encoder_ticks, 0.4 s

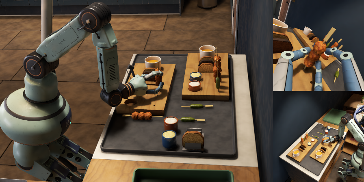R joints 14 36 134 123 92 -90, 469 85 909, 73 69 -1, 69 -73 3, 43, tips 0 -33 147, 23 15 146, -24 14 146. Torso joints 179. Base. Camera 717 -1623 1837, -18 85 -50, 98 16 -7
2212,2454,3568,3442,3092,1026,43,0,-33,147,23,15,146,-24,14,146,179,0,0,2048

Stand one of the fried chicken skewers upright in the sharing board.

2212,2454,3567,3442,3092,1025,63,0,-41,146,35,21,146,-35,20,146,179,0,0,2048
